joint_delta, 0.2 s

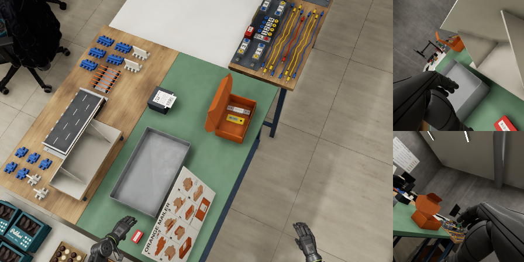R joints -11 71 -8 127 -13 -15 85, 499 -255 212, 63 34 -69, 68 18 71, 66, tips 13 0 105, 18 79 105, 3 79 105, -11 79 102, -23 80 90. L joints 61 98 -81 98 128 -29 -53, 449 490 157, 20 -2 -98, -88 44 -19, 81, tips 13 8 104, 17 -87 105, 4 -87 105, -11 -87 102, -24 -86 87. Torso joints 782. Base. Camera 210 13 1853, 41 12 -91, 11 -99 -8

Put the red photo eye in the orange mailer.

R500500500500500500500499t500500500i500499500m500500500r500501500l500499500 L459426464426497509486500i500500500m500500500r500500500l500500500 B500500500
